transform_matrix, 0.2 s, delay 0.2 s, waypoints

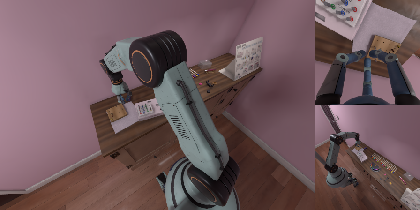R 540 118 122, 0 -1 -100, 18 98 -1, 12, tips 0 -14 146, 12 7 146, -12 7 146. Base. Head -31 52. Camera 36 171 645, 53 -32 -78, -52 -85 0
matrix: -0.984 0.180 -0.003 0.540 0.180 0.984 -0.007 0.118 0.002 -0.007 -1.000 0.122; gripper: 0.012; thumb: 0.000 -0.014 0.146; index: 0.012 0.007 0.146; middle: -0.012 0.007 0.146
base: 0.000 0.000 0.000
head: -0.548 0.899

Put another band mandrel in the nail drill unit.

matrix: -0.973 0.230 0.003 0.599 0.230 0.973 -0.004 0.178 -0.003 -0.003 -1.000 0.096; index: 0.011 0.006 0.146
head: -0.536 0.904
